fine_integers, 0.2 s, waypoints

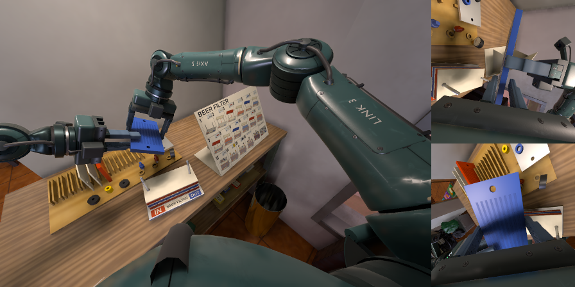R 513 120 224, -11 49 -87, 18 -85 -50, 87. L 463 143 237, 43 -76 -49, 10 -49 86, 24. Base. Camera 111 -18 503, 73 -16 -67, -21 -98 0
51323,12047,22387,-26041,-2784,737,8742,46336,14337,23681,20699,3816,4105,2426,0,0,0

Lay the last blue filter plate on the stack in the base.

51328,12017,22496,-26015,-2772,724,7950,46260,14456,23780,20696,3813,4100,2426,-5,1,0
